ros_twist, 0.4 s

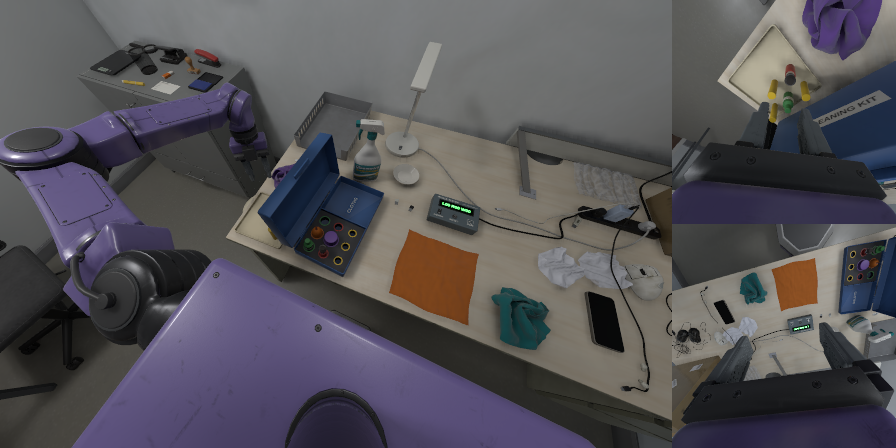R 428 -264 628, 0 0 -100, 0 100 0, 94. L 435 442 196, -17 -13 -98, 64 -77 -1, 42. Base. Head 25 62. Camera 109 27 747, 43 20 -88, 42 -91 0

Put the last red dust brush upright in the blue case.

right_twist: {linear: {x: 0.000, y: 0.000, z: 0.000}, angular: {x: 0.00, y: 0.00, z: 0.00}}
right_gripper: {position: 0.094}
left_twist: {linear: {x: 0.002, y: -0.017, z: -0.187}, angular: {x: -0.01, y: -0.01, z: 0.16}}
left_gripper: {position: 0.042}
cmd_vel: {linear: {x: 0.000, y: 0.000}, angular: {z: 0.000}}
head: {pan: 0.00, tilt: 0.00}
